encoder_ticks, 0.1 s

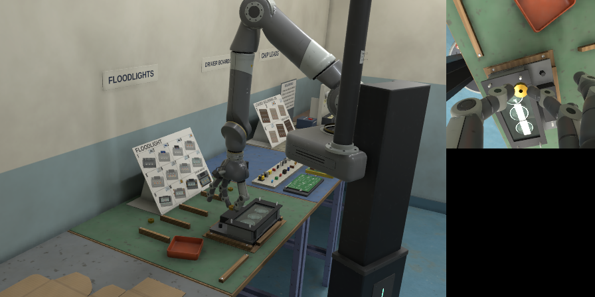R joints -35 45 -1 133 17 2 11, 352 202 152, 0 0 -100, 100 9 0, 19, tips 0 -22 176, 30 94 176, 0 20 178, -30 95 176. Torso joints 989. Base. Camera -789 1114 830, 76 -57 -31, -59 -81 4
1646,2560,2039,3561,2243,2075,2176,19,0,-22,176,30,94,176,0,20,178,-30,95,176,989,0,0,2048

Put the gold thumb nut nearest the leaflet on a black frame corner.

1651,2584,2045,3549,2246,2062,2179,4,0,-11,172,30,94,176,0,3,172,-30,94,176,989,0,0,2048
